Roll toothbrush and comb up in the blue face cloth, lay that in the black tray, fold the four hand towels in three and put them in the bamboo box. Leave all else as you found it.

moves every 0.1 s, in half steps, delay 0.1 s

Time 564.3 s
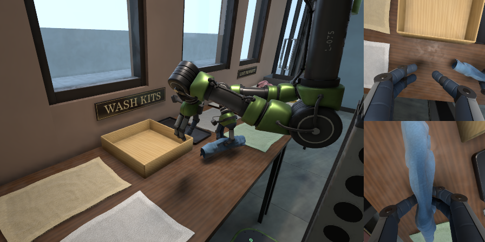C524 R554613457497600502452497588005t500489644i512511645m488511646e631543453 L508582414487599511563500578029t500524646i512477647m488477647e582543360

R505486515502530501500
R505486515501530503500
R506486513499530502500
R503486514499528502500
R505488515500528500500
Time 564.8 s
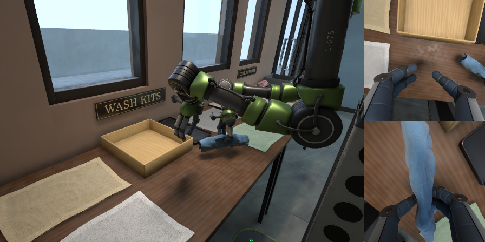C524 R555610460497600502474497597005t500489644i512511645m488511646e634544453 L508582414487599511563500578029t500524646i512477647m488477647e582543360

R503488514500528500500
R502486515499530502500
R499486518499530502500
R497486521500530500500
R494486522500528500500
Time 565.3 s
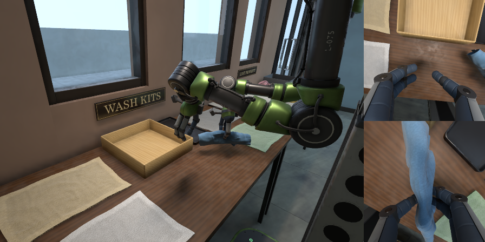C524 R555608464497600502496498600005t500489644i512511645m488511646e637544452 L508582414487599511563500578029t500524646i512477647m488477647e582543361

R490486524500528500500
R485484526500530500500
R484484527500530500500
R483484529500530500500
R483484529498528499500
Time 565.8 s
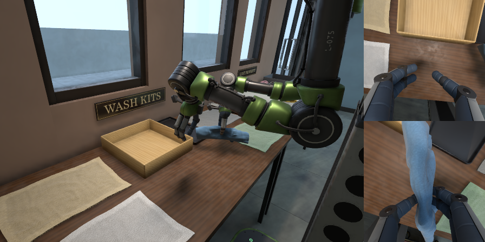C524 R552605469498600502518498598005t500489644i512511645m488511646e636544452 L508582414487599511563500578029t500524646i512477647m488477647e582543361

R482484531498528499500
R481486528498530499500
R481486528500530500500
R480484530500530500500
R480484530500528500500
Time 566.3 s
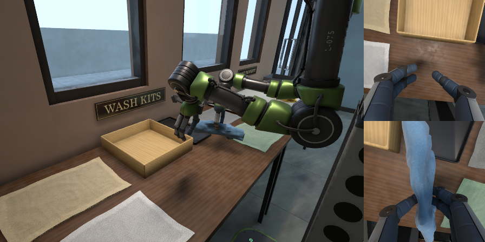C524 R548602476500600501540499592005t500489644i512511645m488511646e633544454 L508582414487599511563500578029t500524646i512477647m488477647e582543360

R477484531500530500500
R473486533500528500500
R467486536500522500500
R461486538501514498500
R453486540504508498500
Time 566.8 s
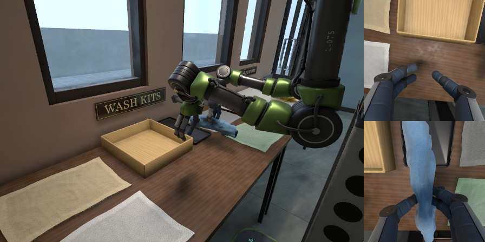C524 R541598484501600501559499581005t500489644i512511645m488511646e627543458 L508582414487599511563500578029t500524646i512477647m488477647e582543360

R448486541505504496500
R444488543507504497500
R444488543
R444488543505502499500
R443486545504502498500
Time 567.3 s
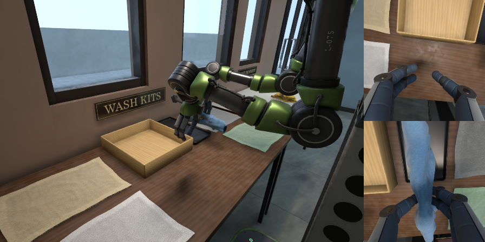C524 R530596492503600504562495578005t500489644i512511645m488511646e616540463 L508582414487599511563500578029t500524646i512477647m488477647e582543360

R441486544505502496500
R441486544505504496500
R441488544507504497500
R441488544
R443488541505502499500
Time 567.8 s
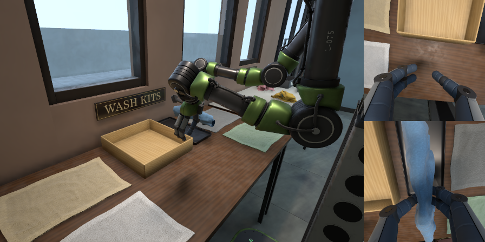C524 R516594504506600507563490577005t500489644i512511645m488511646e598532473 L508582414487599511563500578029t500524646i512477647m488477647e582543360

R446486540505502499500
R450488538505502499500
R453488535504502498500
R461490530504502498500
R468490527
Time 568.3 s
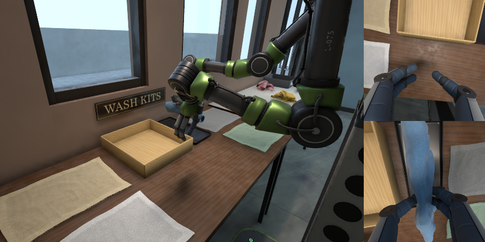C524 R504592512508599510564487575005t500489644i512511645m488511646e586522480 L508582414487599511563500578029t500524646i512477647m488477647e582542360

R481494517
hold
R500498500
hold
hold
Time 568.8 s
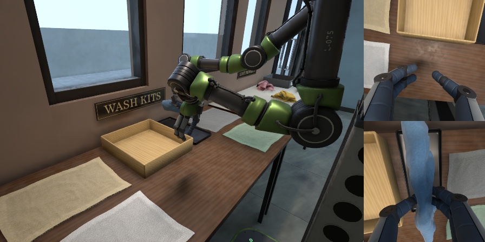C524 R500591515509599511565486575005t500489644i512511645m488511646e582519482 L508582414487599511563500578029t500524646i512477647m488477647e582542360

hold
R503500499 L503502499
R503510499e496508502 L503512499e500512500
R503528499e496524502 L503528499e500530500
R503546499e495538504 L503546499e500544500
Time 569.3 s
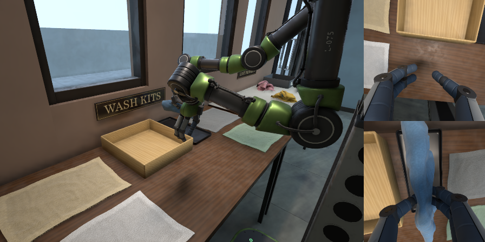C524 R500592515509599511565486575005t500489644i512511645m488511646e582519482 L508583414487599511563500578029t500524646i512477647m488477647e582543360

R503560499e493544503 L500560500e500550500
R503556499e495544504 L500556500e500550500
R503552499e496544502 L501552498e500550500
R500544500e496544502 L503546499e500550500
R501544498e496546502 L503546499e500550500
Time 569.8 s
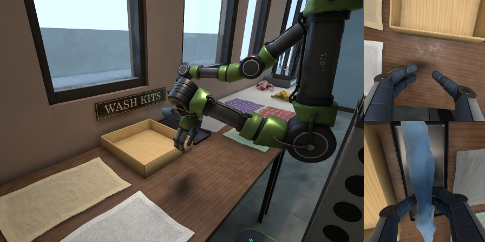C524 R500604515509599511565486575005t500489644i512511645m488511646e582529482 L508595414487599511563500578029t500524646i512477647m488477647e582553360

R503542499e497546501 L503544499e497550501
R503534499e500548500 L503534499e496550502
R503520499e499534502 L501520498e496536502
hold
hold
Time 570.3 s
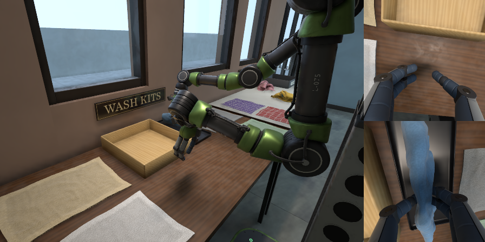C524 R500612515509599511565486575005t500489644i512511645m488511646e582540482 L508603414487599511563500578029t500524646i512477647m488477647e582563360

L503500499
hold
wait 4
R501502498
R501506498501500498500
R499510497
